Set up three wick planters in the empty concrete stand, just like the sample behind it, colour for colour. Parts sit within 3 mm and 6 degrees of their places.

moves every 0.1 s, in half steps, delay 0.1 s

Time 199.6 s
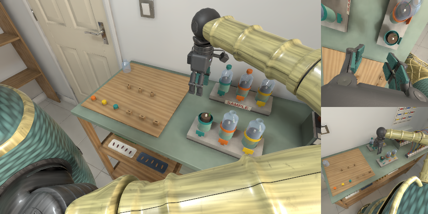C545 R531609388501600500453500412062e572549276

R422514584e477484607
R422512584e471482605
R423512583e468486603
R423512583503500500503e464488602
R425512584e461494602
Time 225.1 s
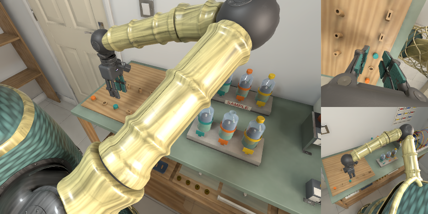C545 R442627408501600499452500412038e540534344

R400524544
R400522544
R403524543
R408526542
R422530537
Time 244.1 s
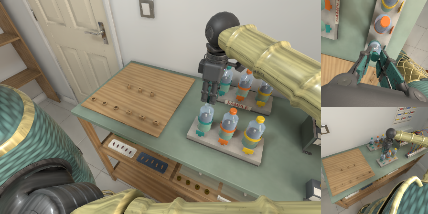C545 R538606369500600500454500411021e573555255

R499514502
R500518500
R498516499
R498514499
R499512502
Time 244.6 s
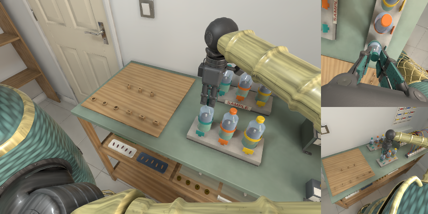C545 R538610369500600500454500411021e574556255

R499512502
R500510500
hold
R500504500
hold
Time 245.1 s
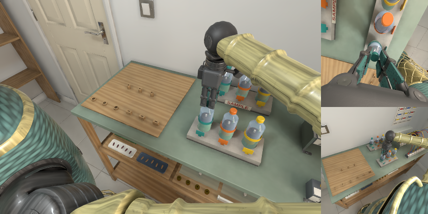C545 R538612369500600500454500411021e574557255

hold
R500504500499502502510
hold
hold
hold
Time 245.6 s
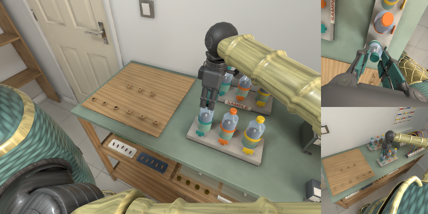C545 R538612369499600500453499412031e574557255

R497492500
R497484500
R497468498
R497446493
R495428479498500499540
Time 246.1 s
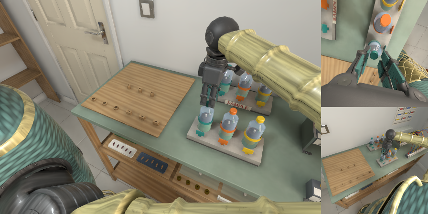C545 R538607369499600500453500412031e574556255

R492416460e492488470
R491418451500498500540
R492432453500500500540
R494450464500500500538
R495466477
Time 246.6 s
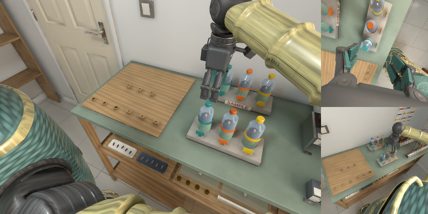C545 R536588359500600500453500412096e571552247

R498482486
R499494494
hold
hold
hold
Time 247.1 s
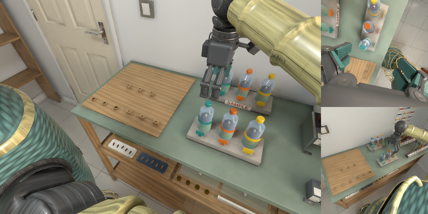C545 R536584356500600500453500412112e570552244

hold
hold
hold
hold
hold
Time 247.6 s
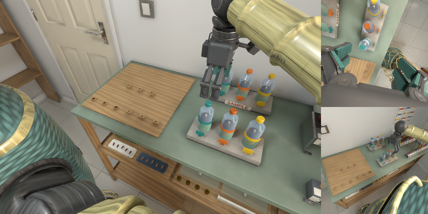C545 R536584356500600500453500412112e570552244

hold
hold
hold
hold
hold
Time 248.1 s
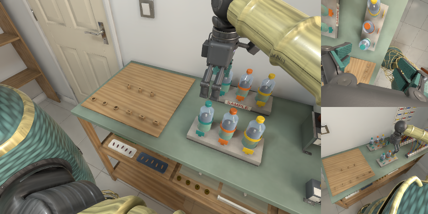C545 R536584356500600500453500412112e570552244

hold
hold
hold
hold
hold
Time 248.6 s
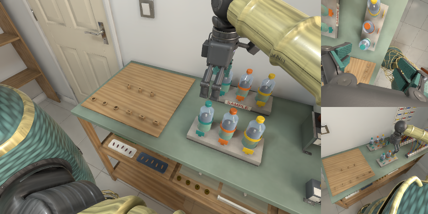C545 R536584356500600500453500412112e570552244

hold
hold
hold
hold
hold
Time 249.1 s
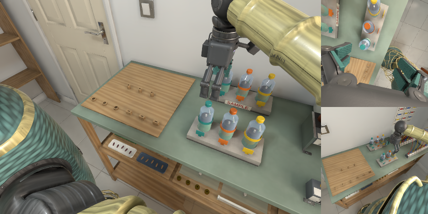C545 R536584356500600500453500412112e570552244

done
